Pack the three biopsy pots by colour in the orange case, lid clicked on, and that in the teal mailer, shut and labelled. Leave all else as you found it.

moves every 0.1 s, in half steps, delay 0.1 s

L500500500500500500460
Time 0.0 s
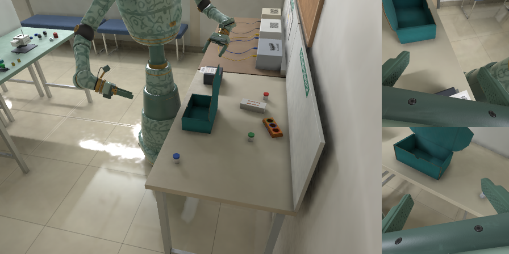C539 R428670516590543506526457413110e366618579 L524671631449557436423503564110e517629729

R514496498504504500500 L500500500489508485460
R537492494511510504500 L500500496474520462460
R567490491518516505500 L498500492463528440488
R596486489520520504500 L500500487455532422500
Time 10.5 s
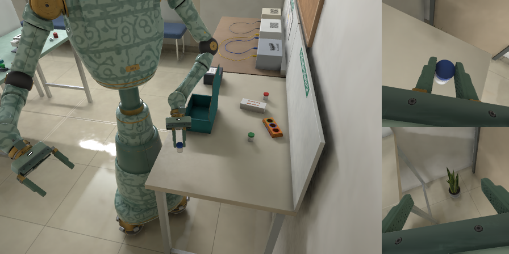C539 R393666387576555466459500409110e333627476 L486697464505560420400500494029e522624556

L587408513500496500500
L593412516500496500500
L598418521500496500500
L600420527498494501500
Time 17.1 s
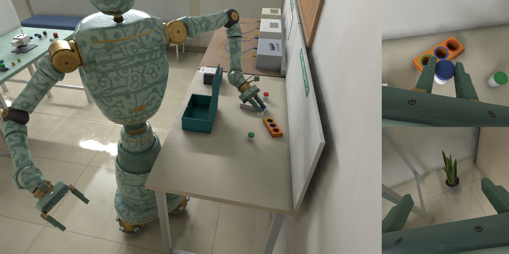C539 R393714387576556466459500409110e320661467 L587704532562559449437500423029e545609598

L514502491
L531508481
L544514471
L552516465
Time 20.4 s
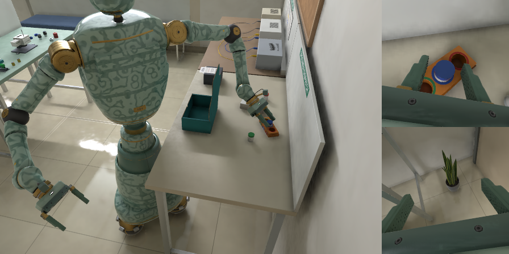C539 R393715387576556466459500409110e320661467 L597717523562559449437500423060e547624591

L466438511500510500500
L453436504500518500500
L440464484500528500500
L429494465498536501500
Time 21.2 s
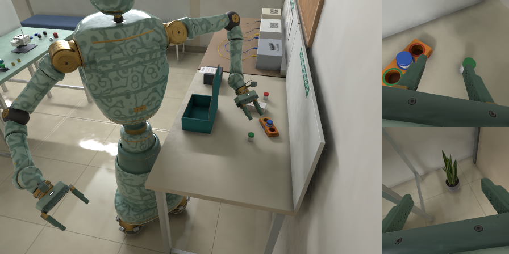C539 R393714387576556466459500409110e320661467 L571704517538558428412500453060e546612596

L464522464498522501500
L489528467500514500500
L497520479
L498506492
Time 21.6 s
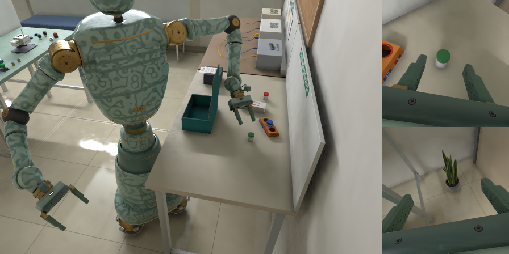C539 R393715387576556466459500409110e320661467 L565709509527558423406500466060e547618594

hold
hold
L508510488
L514524474
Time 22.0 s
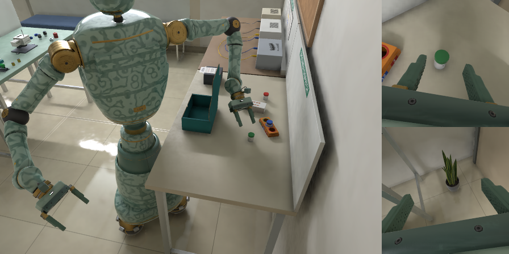C539 R393714387576556466459500409110e320661467 L565709509528558423406500466060e547619593

L515530466498500501500
L516530468
L515528471
L512522474
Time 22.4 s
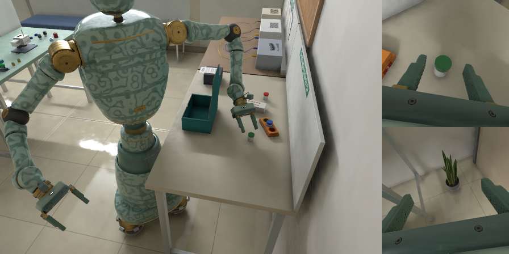C539 R393715387576556466459500409110e320661467 L568715502527557423406499467060e548628589

L509512485
L503504497
hold
L498500501500500500460
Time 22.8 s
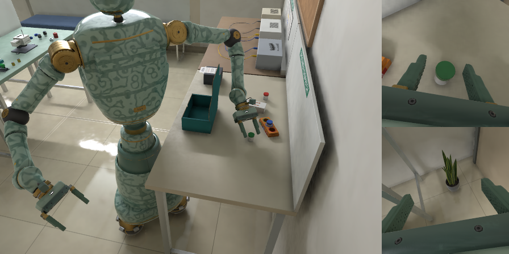C539 R393714387576556466459500409110e320661467 L570718499527557423406499466060e548630587

L500500500500500500460
L500498500500500500460
L501498502500500500471
hold
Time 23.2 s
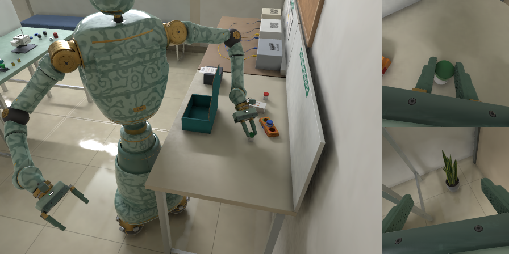C539 R393715387576556466459500409110e320661467 L570718499527557423406499467029e548630587

hold
hold
L500474500
L501450506500498500500
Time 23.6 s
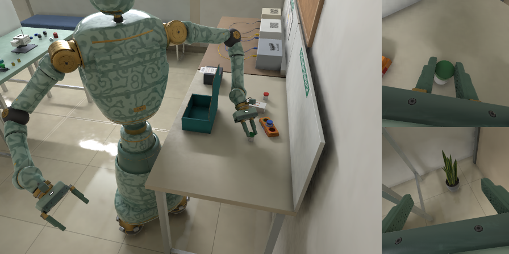C539 R393715387576556466459500409110e320661467 L570716499527557423406499466029e548629588

L503436521500494500500
L506436541497490499500
L514458568497486499500
L521488594498484501500
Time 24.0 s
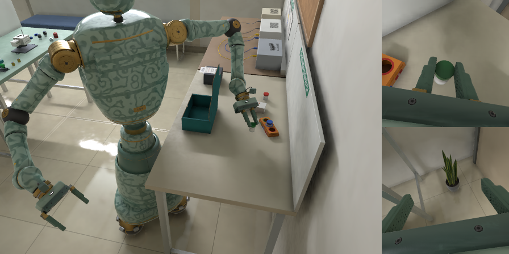C539 R393715387576556466459500409110e320661467 L571704508533557425408500460029e547616594

L530502609500480500500
L534504617500474500500e488462521
L528494619500474500500e483458525
L520484614503478501500
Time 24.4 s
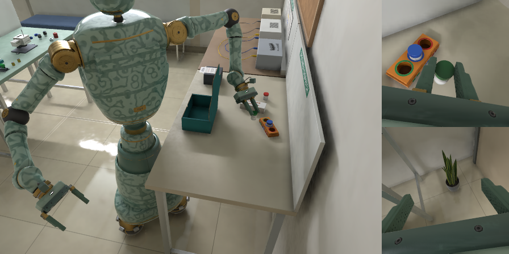C539 R393714387576556466459500409110e320661467 L578704532545556431416499445029e544607599

L516486596503484501500
L517496569500488500500
L523508536500490500500
L524514504500492500500
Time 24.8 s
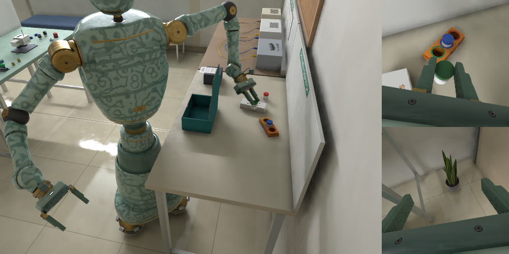C539 R393714387576556466459500409110e320661467 L582703547551557436422499437029e542602601

L515510495
hold
hold
hold
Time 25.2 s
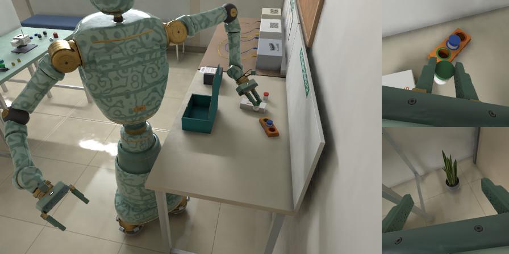C539 R393714387576556466459500409110e320661467 L584704547553557437424499436029e543604601

hold
L511502486
L522506472
L534510460
L540512453
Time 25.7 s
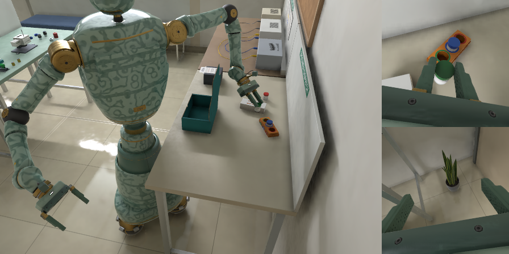C539 R393714387576556466459500409110e320661467 L587705543553557437423499436029e544607599

L542516452
L535518457
L524522471
L511524486
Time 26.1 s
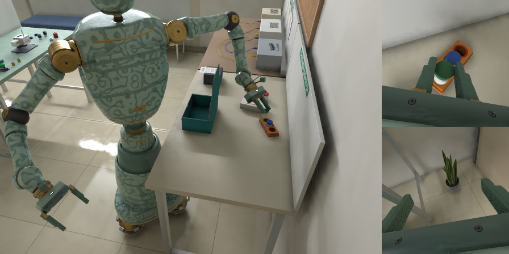C539 R393714387576556466459500409110e320661467 L595709533552557437423499436029e546615596

L503526497
L501524502
L498524501
L498522501
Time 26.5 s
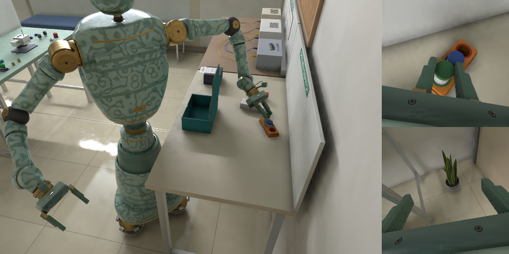C539 R393714387576556466459500409110e320661467 L596715532553557437423499436029e547619594

hold
L501504502
L500500500
hold
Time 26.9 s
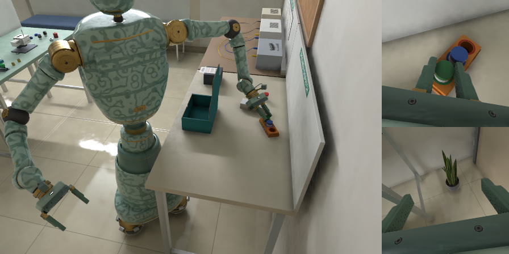C539 R393714387576556466459500409110e320661467 L596717532553557437424499436029e547621593

L500500500500500500510
hold
hold
hold
L498496501500500500521
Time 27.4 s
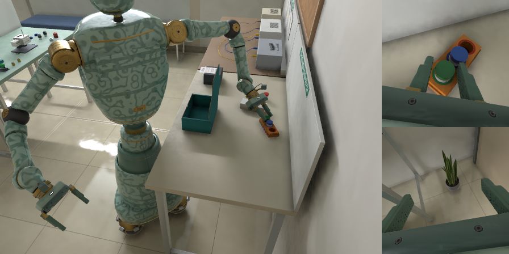C539 R393714387576556466459500409110e320661467 L596717532553557437424500436039e547621593

L493480508
L488460517500498500500
L485444534500494500500
L484440551500490500500
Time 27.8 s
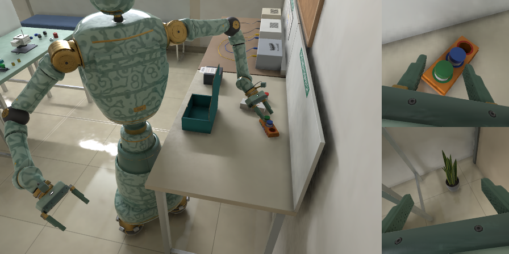C539 R393714387576556466459500409110e320661467 L594712535553557438424499435060e546613596

L490460575500486500500
L499484597500482500500
L503506613500480500500
L506512618500478500500
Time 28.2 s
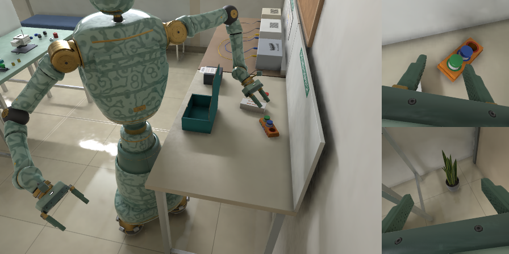C539 R393715387576556466459500409110e320661467 L593705552560557445432500426060e543604600

L503504622500476500500
L498494620500474500500
L492488616502478499500e489488514
L489490611502480499500
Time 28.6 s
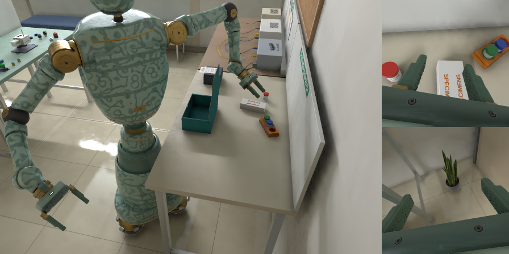C539 R393714387576556466459500409110e320661467 L593705578569558456446500416060e541602602

L495500590500482500500
L508514565500486500500
L518526534500490500500
L522526510502492499500
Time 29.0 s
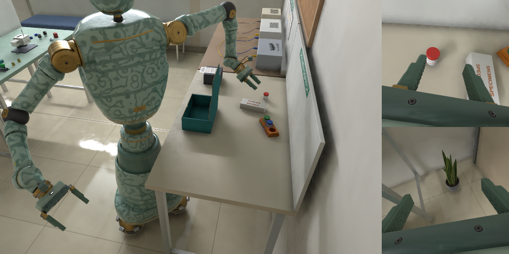C539 R393714387576556466459500409110e320661467 L593706595573557464456500410060e542605602

L515518500
hold
hold
L500498500
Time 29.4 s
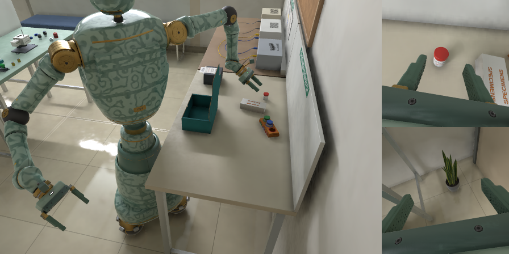C539 R393714387576556466459500409110e320661467 L595709595575557466458501409060e542607601

hold
hold
L516512497
L532524492498500501500
L541532488
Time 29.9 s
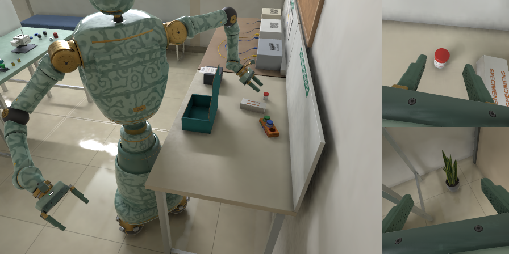C539 R393714387576556466459500409110e320661467 L599712595574557466458500409060e543610601

L541532488
L537528490
L532522492
L520514495
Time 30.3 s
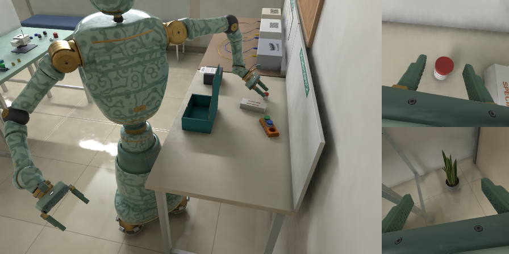C539 R393714387576556466459500409110e320661467 L607718592574557466458500409060e545618598

hold
hold
L498498501500500500460
L500498500500500500460
